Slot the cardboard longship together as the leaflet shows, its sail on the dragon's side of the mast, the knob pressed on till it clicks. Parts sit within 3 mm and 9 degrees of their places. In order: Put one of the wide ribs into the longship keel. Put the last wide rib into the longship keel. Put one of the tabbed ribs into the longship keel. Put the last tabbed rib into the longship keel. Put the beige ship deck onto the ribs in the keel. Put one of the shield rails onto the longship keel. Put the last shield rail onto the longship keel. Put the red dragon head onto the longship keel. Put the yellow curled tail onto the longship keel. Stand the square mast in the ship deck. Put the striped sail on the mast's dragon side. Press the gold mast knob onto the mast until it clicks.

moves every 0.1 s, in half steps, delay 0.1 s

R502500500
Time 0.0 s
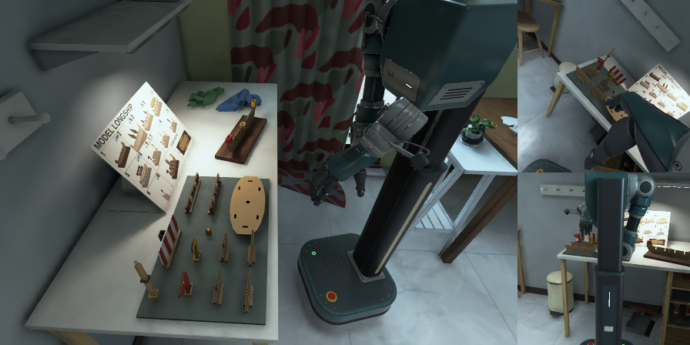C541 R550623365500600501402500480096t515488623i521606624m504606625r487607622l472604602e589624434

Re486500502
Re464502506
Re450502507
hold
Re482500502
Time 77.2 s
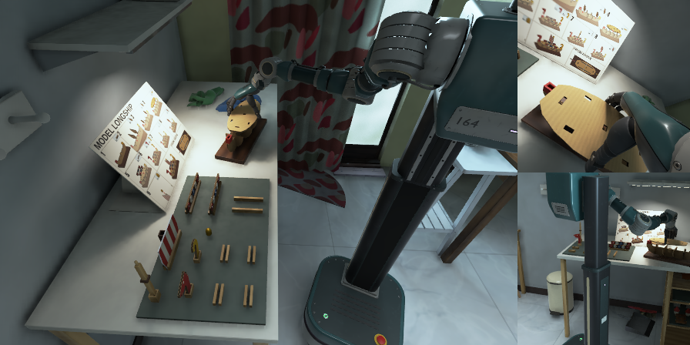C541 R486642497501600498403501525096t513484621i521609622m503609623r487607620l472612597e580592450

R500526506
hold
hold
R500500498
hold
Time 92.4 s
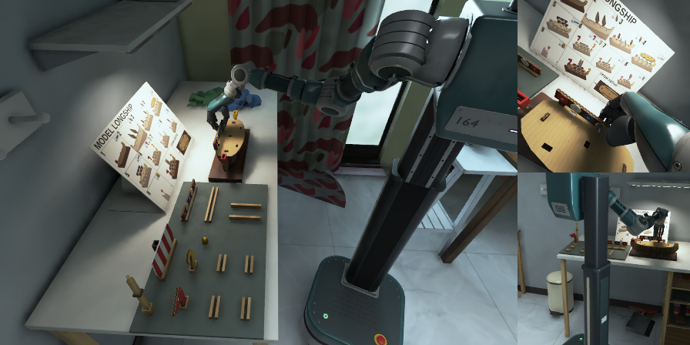C541 R465643475506600495400506501001t517542623i522558624m505557622r488567621l472569609e562597446

R508506496502498508500
R506508496
R502510496
R500498498
hold
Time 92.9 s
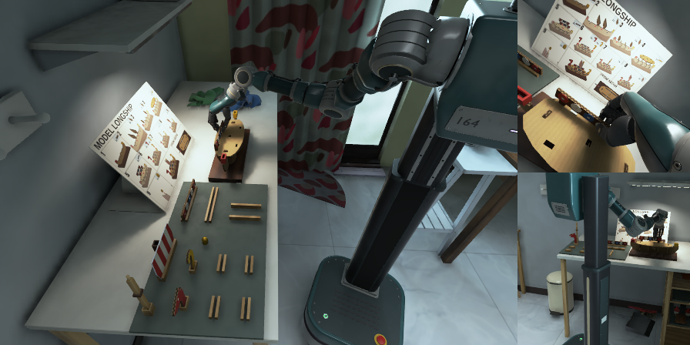C541 R466644475501600495400501500001t517542623i522559624m505557622r488567621l472569609e564599445

hold
hold
hold
hold
R498496496500500496500
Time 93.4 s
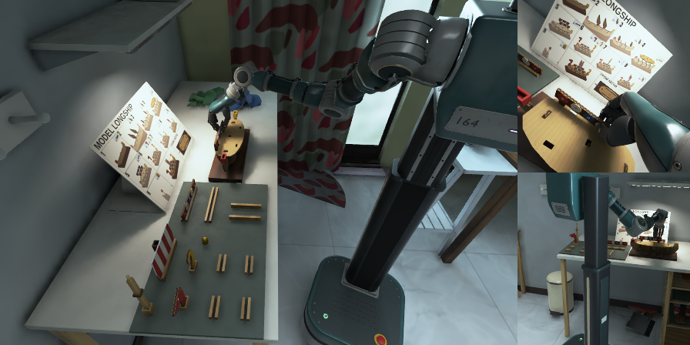C541 R466644475502600495400502500001t517542623i522559624m505557622r488567621l472569609e564599445

R496492498500500492500
R496492498
R498496498502502496500
hold
R500496496500500500500
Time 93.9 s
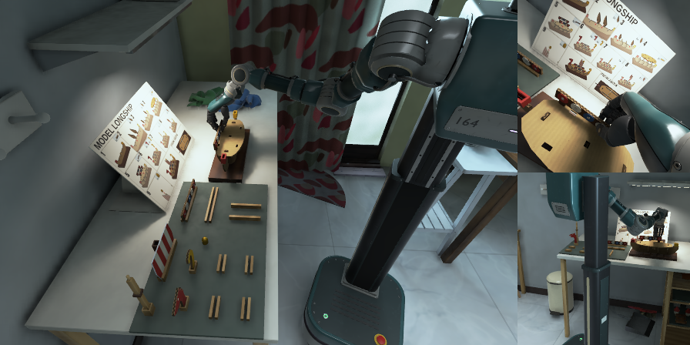C541 R465643475506600495400506500001t517542623i522559624m505557622r488567621l472569609e562597446

hold
R502498498
hold
hold
R502500498502500502500
R506504498502498506500
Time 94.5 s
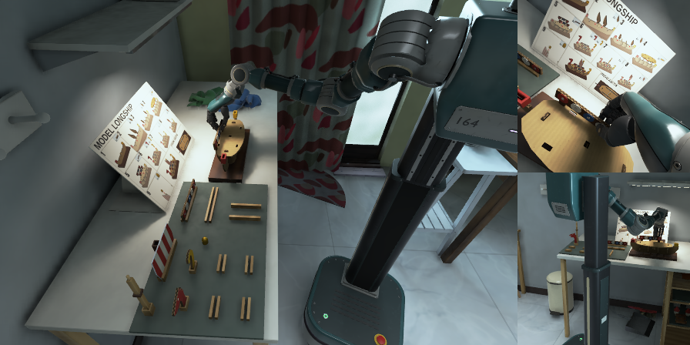C541 R465643475506600495400506500001t517542623i522559624m505557622r488567621l472569609e562597446

R508506496502498508500
R506508496
R502510496
R500498498
hold
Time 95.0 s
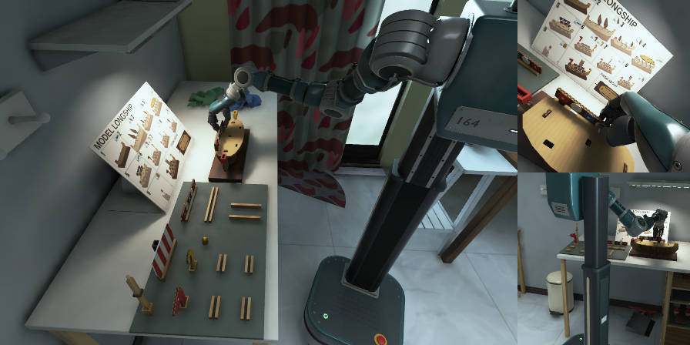C541 R466644475502600497400502499001t517542623i522558624m505557622r488567621l472569609e564599445

hold
hold
hold
hold
R498496496500500496500
